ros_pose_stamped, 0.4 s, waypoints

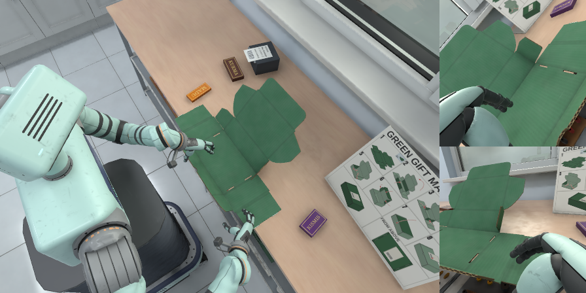R 365 -228 45, 1 77 -64, 100 -1 1, 67, tips 13 0 104, 18 79 105, 4 81 105. L 376 25 91, 0 0 -100, -98 21 0, 81, tips 13 13 102, 18 -89 104, 3 -92 105. Base. Camera 219 -424 1021, 23 41 -88, 84 -54 -4
right_pose: {position: {x: 0.3645, y: -0.2283, z: 0.0449}, orientation: {x: -0.641, y: -0.640, z: -0.302, w: 0.297}}
right_gripper: {position: 0.0673}
right_thumb: {thumb_x: 0.0125, thumb_y: 0.0000, thumb_z: 0.1045}
right_index: {index_x: 0.0180, index_y: 0.0792, index_z: 0.1053}
right_middle: {middle_x: 0.0035, middle_y: 0.0807, middle_z: 0.1053}
left_pose: {position: {x: 0.3761, y: 0.0246, z: 0.0906}, orientation: {x: -0.627, y: 0.779, z: -0.003, w: 0.000}}
left_gripper: {position: 0.0806}
left_thumb: {thumb_x: 0.0128, thumb_y: 0.0131, thumb_z: 0.1021}
left_index: {index_x: 0.0180, index_y: -0.0887, index_z: 0.1043}
left_middle: {middle_x: 0.0034, middle_y: -0.0918, middle_z: 0.1045}
base: {forward: 0.0000, left: 0.0000, turn_left: 0.000}

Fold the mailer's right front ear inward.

right_pose: {position: {x: 0.3646, y: -0.2279, z: 0.0441}, orientation: {x: -0.644, y: -0.637, z: -0.302, w: 0.297}}
right_gripper: {position: 0.0677}
right_thumb: {thumb_x: 0.0123, thumb_y: -0.0010, thumb_z: 0.1040}
right_index: {index_x: 0.0174, index_y: 0.0796, index_z: 0.1050}
right_middle: {middle_x: 0.0035, middle_y: 0.0800, middle_z: 0.1052}
left_pose: {position: {x: 0.3545, y: 0.0249, z: 0.0407}, orientation: {x: -0.681, y: 0.733, z: 0.001, w: 0.000}}
left_thumb: {thumb_x: 0.0127, thumb_y: 0.0132, thumb_z: 0.1020}
left_index: {index_x: 0.0181, index_y: -0.0915, index_z: 0.1031}
left_middle: {middle_x: 0.0034, middle_y: -0.0909, middle_z: 0.1050}
base: {forward: -0.0002, left: -0.0005, turn_left: 0.000}
